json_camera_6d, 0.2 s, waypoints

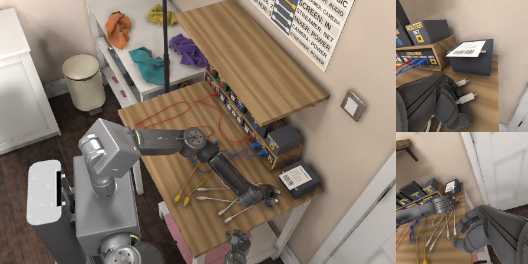R 114 341 1275, -42 -34 84, 87 10 48, 18, tips 13 24 105, 20 55 105, 6 54 106, -8 34 55, -18 33 50. L 308 283 1576, 42 68 60, -33 73 -60, 12, tips 15 -22 90, 14 -56 91, 6 -36 62, -8 -34 55, -18 -32 50. Base. Camera 1395, 4 -62 -78
{"right": {"position": [0.114, 0.341, 1.275], "rotation": [0.248, -0.936, -0.250, 0.871, 0.103, 0.480], "gripper": 0.018, "thumb": [0.013, 0.024, 0.105], "index": [0.020, 0.055, 0.105], "middle": [0.006, 0.054, 0.106], "ring": [-0.008, 0.034, 0.055], "little": [-0.018, 0.033, 0.050]}, "left": {"position": [0.308, 0.283, 1.576], "rotation": [0.845, -0.057, -0.532, -0.325, 0.735, -0.595], "gripper": 0.012, "thumb": [0.015, -0.022, 0.090], "index": [0.014, -0.056, 0.091], "middle": [0.006, -0.036, 0.062], "ring": [-0.008, -0.034, 0.055], "little": [-0.018, -0.032, 0.050]}, "base": [0.000, 0.000, 0.000]}

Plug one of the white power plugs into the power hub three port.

{"right": {"position": [0.114, 0.341, 1.275], "rotation": [0.248, -0.936, -0.248, 0.871, 0.103, 0.480], "gripper": 0.018, "thumb": [0.013, 0.024, 0.105], "index": [0.020, 0.055, 0.105], "middle": [0.006, 0.054, 0.105], "ring": [-0.009, 0.034, 0.055], "little": [-0.018, 0.033, 0.049]}, "left": {"position": [0.309, 0.284, 1.576], "rotation": [0.845, -0.057, -0.531, -0.325, 0.734, -0.596], "gripper": 0.005, "thumb": [0.014, -0.026, 0.091], "index": [0.015, -0.051, 0.092], "middle": [0.006, -0.036, 0.062], "ring": [-0.008, -0.034, 0.055], "little": [-0.017, -0.033, 0.049]}, "base": [0.000, 0.000, 0.000]}
